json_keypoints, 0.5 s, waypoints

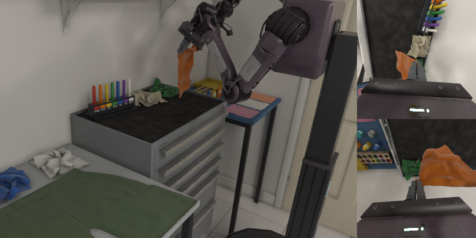R 553 -87 1260, 50 0 -87, -7 100 -3, 2. L 552 93 1260, 53 0 -85, 84 9 53, 2. Base. Camera -232 1336 1545, 49 -78 -39, -83 -55 7
{"right": {"points": [492.8, -88.0, 1363.6, 553.7, -98.7, 1260.1, 552.1, -76.3, 1259.3]}, "left": {"points": [488.1, 93.3, 1361.8, 560.9, 94.2, 1265.8, 542.4, 92.2, 1254.3]}, "base": [0.0, 0.0, 0.000]}

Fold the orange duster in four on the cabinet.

{"right": {"points": [491.9, -91.7, 1363.7, 552.8, -101.8, 1260.2, 551.3, -80.0, 1259.5]}, "left": {"points": [487.2, 89.6, 1362.4, 559.5, 90.7, 1266.0, 542.2, 88.9, 1255.2]}, "base": [8.3, 29.5, 0.000]}
